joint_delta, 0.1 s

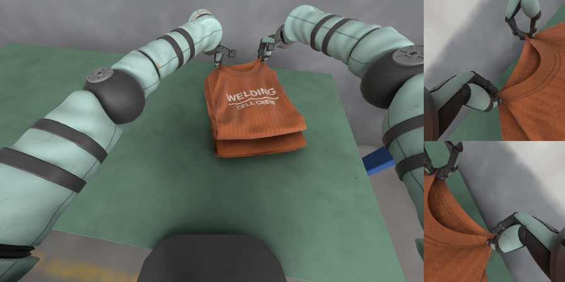R joints 103 38 -101 35 130 -43 7, 787 -195 103, 9 4 -99, 95 30 10, 0, tips 13 36 102, 17 47 105, 4 46 103. L joints 101 12 -67 28 79 -59 44, 755 -23 102, 10 -3 -99, -96 25 -10, 0, tips 13 -38 102, 17 -48 105, 4 -45 103. Torso joints 169. Base. Head 0 45. Camera 189 -1 469, 53 0 -85, 0 -100 0

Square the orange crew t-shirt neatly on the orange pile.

R500502498506497504503501t502510496i500491496m500499499 L498502499504499500503501t502491497i500510496m500500500 B500500500 E500500
